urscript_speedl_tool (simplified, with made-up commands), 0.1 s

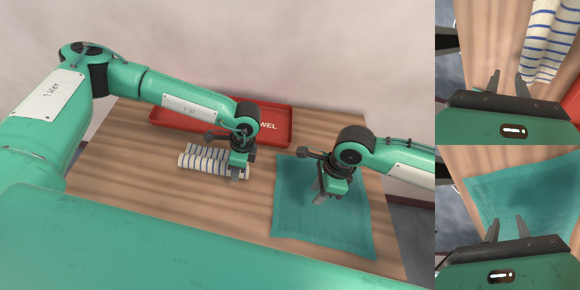R 289 585 226, -5 99 -16, 22 16 96, 37. L 57 586 296, -5 98 -19, 24 20 95, 34. Base. Head 14 55. Camera 674, 0 82 57, 100 0 0

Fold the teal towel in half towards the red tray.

right: speedl(in_tool([-0.203, -0.147, 0.033, -0.18, 0.02, 0.03]), a=5)
right: rq_move(162)
left: speedl(in_tool([-0.212, -0.163, 0.041, -0.32, 0.02, -0.03]), a=5)
left: rq_move(164)
set_base([0.000, 0.000, 0.00])
set_head([0.00, 0.00])
